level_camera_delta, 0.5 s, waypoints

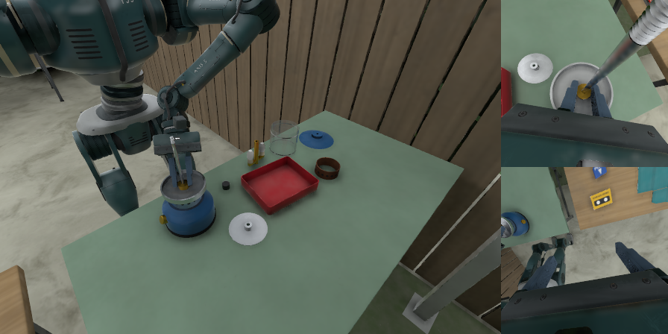R -553 117 230, 0 100 0, -76 0 -66, 110. L -172 428 447, 12 75 -66, -98 -1 -19, 25. Base. Camera 570, 0 65 76, 100 0 0

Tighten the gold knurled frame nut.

R500500500500500500500 L500500501499599499475 B500500500
